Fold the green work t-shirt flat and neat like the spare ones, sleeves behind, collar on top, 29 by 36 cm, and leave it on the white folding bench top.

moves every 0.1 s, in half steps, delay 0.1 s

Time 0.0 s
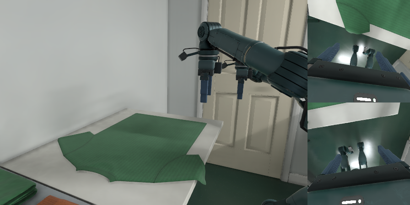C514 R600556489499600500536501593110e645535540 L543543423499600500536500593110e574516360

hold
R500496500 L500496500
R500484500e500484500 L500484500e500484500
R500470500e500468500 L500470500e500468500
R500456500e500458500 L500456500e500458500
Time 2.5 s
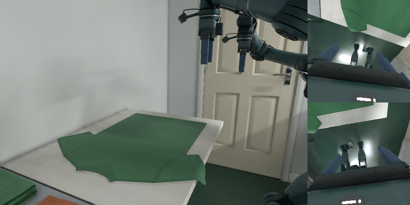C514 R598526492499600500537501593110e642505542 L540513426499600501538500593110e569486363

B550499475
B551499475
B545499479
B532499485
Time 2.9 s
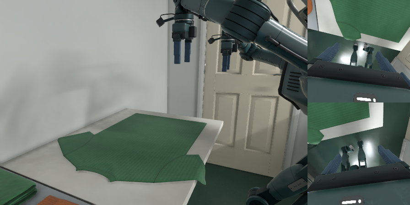C514 R583526506499600500544501590110e632505552 L520513445500600500544500590110e546486379

B514500493
hold
hold
hold
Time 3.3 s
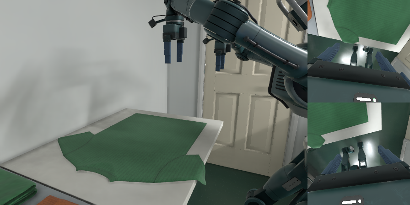C514 R581526507499600500545501589110e630505554 L518513447499600501545500589110e542486382

hold
hold
hold
R499512503501500502497e511496504 L504514494501500502497e502498486
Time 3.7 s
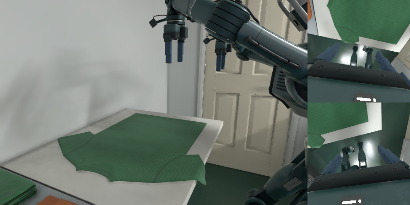C514 R581526508499600500545501589110e630505554 L518513447500600501545500589110e542486382

R495524509502500504492e520492508 L506528488502500504492e503496470
R493534512503500505500e525494510 L507540481503500505500e501504460
R493540514503500505494e527494509 L509548478503500505494
R491550518503500505500e532494511 L510560475503500505500
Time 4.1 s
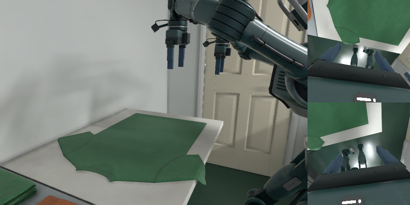C514 R580533510496600502545500589096e635504556 L519521444496600502545500589096e542487374

R490554520503500507493e528502511 L511564472503500507493
R491560522504500509500e524520513 L514572469503500507500
R489564523504500509491e519530513 L515578466504500509492
R488568526504500509500e519534513 L515584466504500509500
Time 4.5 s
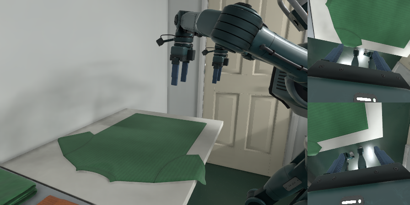C514 R577545515490599505545500589080e640507558 L522536438490599505545500589081e542494362

R486572527505500511491e519534511 L516586464504500509491
R486576527505500511500e518534509 L517588461504498509500
R488576526505498511492e520532508 L517588461505498511491
R488574526505498511500 L517590461507500510500
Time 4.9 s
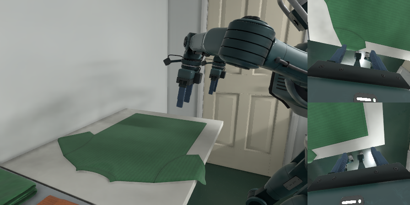C514 R574561521483598508544500590063e644515561 L525555430483598508544500590063e544502350

R486572527505500511493 L518588463506500508493
R486570527504500509500 L518586463504500509500
R488568526504500509494 L515582466504500509494
R489562523504500509500 L514574469504500509500
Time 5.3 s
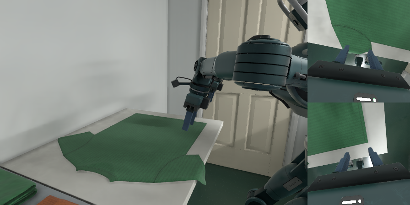C514 R571576526476596511544500590050e648521562 L529574422476596512545500590050e547512341

R490558520504500509495 L514568469503500507495
R492550520503500507500 L511562472503500507500
R493544517503500507497 L510554475503500505497
R493536514503500505500 L508544480503500505500
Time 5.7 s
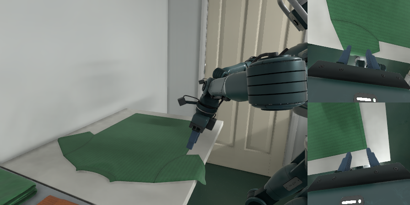C514 R569587530471595514544500590042e649526562 L531587416471595515545500590042e551518335

R496530511502500504500 L508534485
R498516505 L506518493501500502500
L501506497
hold
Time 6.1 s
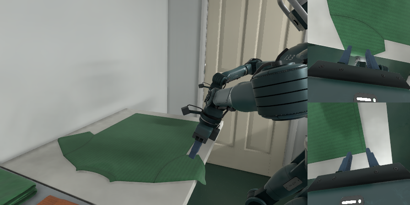C514 R569592532469594515544500590042e650528562 L532592414469594516545500590042e552520333

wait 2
R498506501 L500506500
R497514499 L498514501
R497522499 L498524501e494500510
R498528501 L498528501
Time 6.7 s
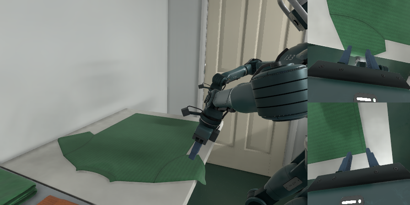C514 R568594532469594515544500590042e649529561 L532594414469594516545500590042e551520334

R498532501 L498530501
R497534499 L498534501
R497532499 L498532501
R497530499 L498530501
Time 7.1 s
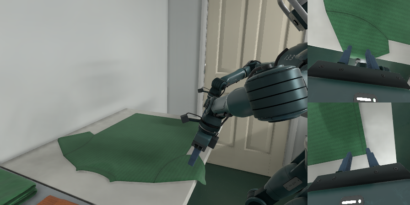C514 R568600532470594515544500590042e648532561 L531600414470594516544500590042e550522336

R497524499 L498524501
R499518498 L498520501
R500510500
hold
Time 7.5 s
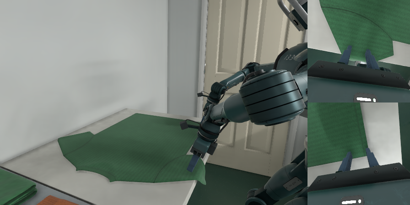C514 R567605532469594515544500590042e647533560 L531605415470594516544499590042e549524337

hold
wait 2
R500504500 L499504498
R500508500 L499508498
hold
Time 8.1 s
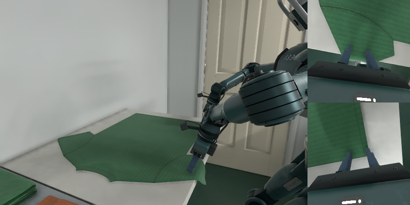C514 R567606532469594515544500590042e647534560 L531606414470594516544499590042e549524337

hold
hold
hold
R500504500 L501504502
R500508500 L501508502
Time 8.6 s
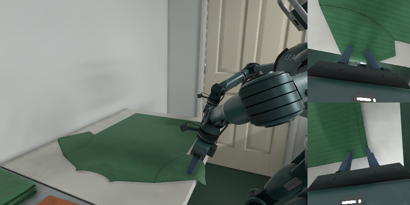C514 R567606532469594515544500590042e647534560 L531607414469594516544499590042e549524337

hold
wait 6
L500504500
R500504500500500500493 L500504500498500501493
R499504498 L500504500
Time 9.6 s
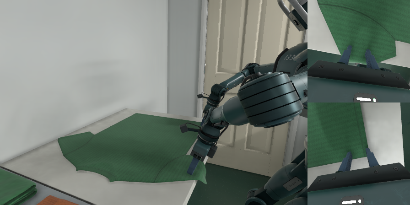C514 R567607532469594515544500590042e647534560 L531607415469594515544500590038e548525338

R497504495500500500490 L500506500500500500492
R498504492 L499504498
R498504492500500500492e493498499 L499504498500500500494
R497504493e490498498
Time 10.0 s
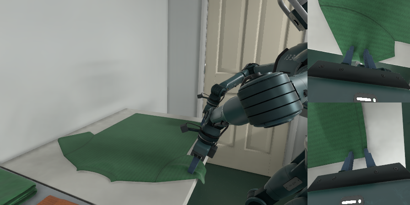C514 R567607530469594515544500590024e646534560 L531607415469594516545500590025e549525338

R497504495499500498494e493498499 L499504498499500498493
R497504495
R497504495500500500494 L499504498500500500494
R497504493
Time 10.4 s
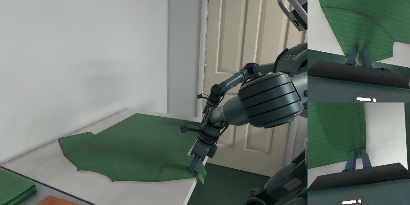C514 R566607529469594515544500590013e644534560 L531607415469594516545500589012e549525337

R497504493500500500494 L500504500500500500494
R497504493500500500494 L500504500498498501494
R497504495
L500506500499500498500
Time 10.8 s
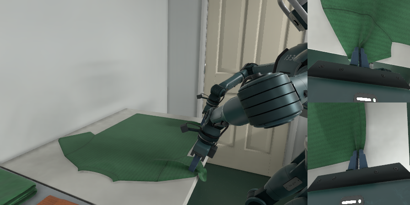C514 R565607528469594516544500590006e643534559 L531607415468594515544500590004e548525338

hold
R500504500499500498490
hold
hold
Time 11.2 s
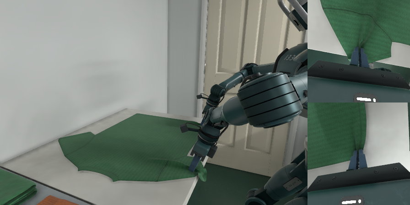C514 R565607528469594515544500590004e643534559 L531607415469594515544500590004e548525338

hold
R504500498 L505500496499500498500
R509496496498500496500 L507496492498500496500
R514492496497500495500 L511490490498500496500
R513488494497502495500 L513486490497500495500
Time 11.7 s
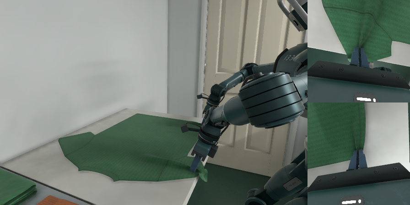C514 R567606527471595514544500590004e643534560 L532606413471595515544500590004e549524336

R516490492497502495500 L515488489497500495500
R520494491497500493500 L516492488497500493500
R522496490497500493500 L522494485496500491500
R523496489497500493500 L524494484495500489500
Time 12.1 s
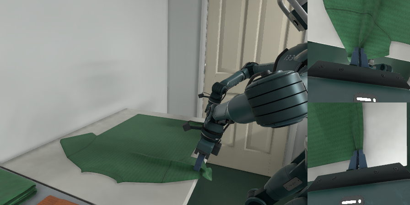C514 R571604525476596512545500590004e645533560 L536604411476596512544500590004e551523334

R527496487496500491500 L525496484495500489500
R531498485496500491500 L527496483494500487500
R533498485496500491500 L531496481493500486500e504492494
R534500484495500489500 L531496481493500486500e504490494
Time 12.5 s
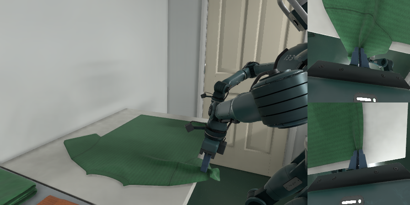C514 R577604522481598509544500590004e647532561 L542603407485598508544499590004e553522332

R534500484495500489500 L533498480491500486500
R536498483495500489500 L534498479491500486500
R537498485497500488500 L534498479492500484500
R534498484495500489500 L533496480492500484500
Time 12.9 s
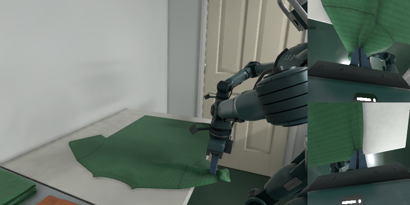C514 R585603518489599505544500590004e648532561 L549603402495600502544500590004e554522331

R533498485495500489500 L533496482493500486500
R533498485495500489500 L534498484493500486500
R533498485495500489500 L533498485493500486500
R531498485495500489500 L530498484493500486500
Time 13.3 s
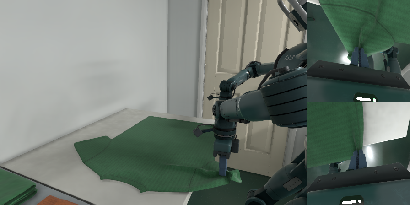C514 R592603515497600501544500590004e650532561 L556602399506600497545500590004e555522330

R529498486498500490500 L528496484493500486500
R527498487498500490500 L526496485494500487500
R525500488496500491500 L523498489495500489500
R523500489496500491500 L523498489495500489500
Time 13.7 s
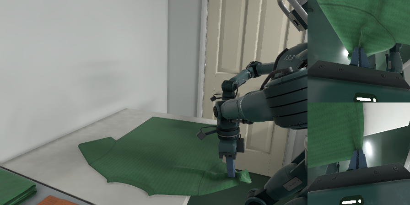C514 R597603512503600498544500590004e651532561 L561601396515599493544500590004e556522329

R520498491497500493500 L520498491493500490500
R516498492497500495500 L517498490496500491500
R514500493497500495500 L514500491497500493500
R513500494 L513500494497500495500
